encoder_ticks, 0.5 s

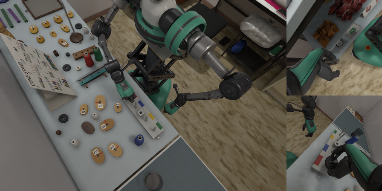R joints 53 6 -67 96 57 -72 -17, 355 179 838, -2 -1 -100, -1 100 -1, 45, tips 15 13 125, 25 73 126, 6 73 125, -11 43 56, -22 42 51. L joints -12 94 -64 121 156 25 -81, 118 364 625, -33 8 -94, -91 25 34, 30, tips 15 -24 124, 24 -69 125, 7 -69 126, -10 -40 66, -22 -39 59. Torso joints 240. Base. Camera 574 493 1698, -30 -28 -91, -78 62 7
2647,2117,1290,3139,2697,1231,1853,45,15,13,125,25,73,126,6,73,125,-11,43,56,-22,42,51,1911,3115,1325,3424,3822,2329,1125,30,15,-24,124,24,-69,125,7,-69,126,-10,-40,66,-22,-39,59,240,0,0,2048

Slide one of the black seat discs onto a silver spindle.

2615,2121,1269,3100,2678,1282,1818,30,16,27,123,24,66,124,6,66,123,-11,43,56,-22,42,51,1911,3115,1325,3424,3822,2329,1125,31,15,-24,124,24,-69,125,7,-69,125,-10,-40,66,-22,-39,59,240,0,0,2048
